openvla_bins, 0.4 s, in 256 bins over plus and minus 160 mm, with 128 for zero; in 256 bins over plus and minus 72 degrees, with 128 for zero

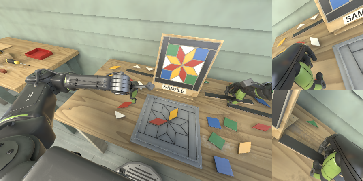R 471 43 533, -11 64 76, 26 -72 65, 12, tips 17 28 107, 17 65 108, 7 44 63, -10 41 57, -22 41 51. L -2 37 562, 12 69 72, -14 73 -67, 20, tips 17 -22 107, 17 -72 107, 6 -43 74, -10 -40 66, -21 -39 59. Base. Camera 476, 0 -68 -73

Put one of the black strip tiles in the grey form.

50 140 122 128 130 129 0 128 128 128 128 128 128 128 128 128 127 129 127 128 128 128 53 95 162 127 137 138 53 128 128 128 128 128 128 128 128 128 128 128 128 128 128 128 128 128 128
